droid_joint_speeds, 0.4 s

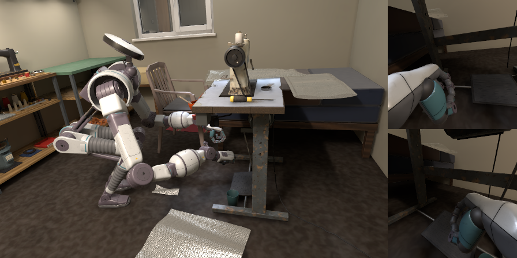R joints 63 36 -38 99 23 -35 54, 826 -116 240, 18 48 -86, 98 -6 17, 0, tips 23 50 131, 31 65 134, 9 55 79. L joints 56 31 -23 102 27 -49 39, 816 180 251, 12 -39 -91, -99 -8 -10, 0, tips 24 -50 131, 32 -64 134, 9 -55 79. Torso joints 16. Base. Camera 547 -1586 1132, 4 92 -39, 99 -8 -8

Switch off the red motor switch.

[-0.65, 0.15, 0.62, 0.45, -0.11, 0.19, 0.45, 1.00, 0.001, 0.008, -0.003, 0.001, -0.012, -0.004, 0.000, -0.001, 0.013, -0.17, 0.10, 0.15, 0.32, 0.42, 0.01, 0.18, 1.00, -0.001, -0.002, 0.000, 0.003, 0.001, 0.001, 0.000, 0.000, 0.012, 0.001, 0.000, 0.000, 0.000]
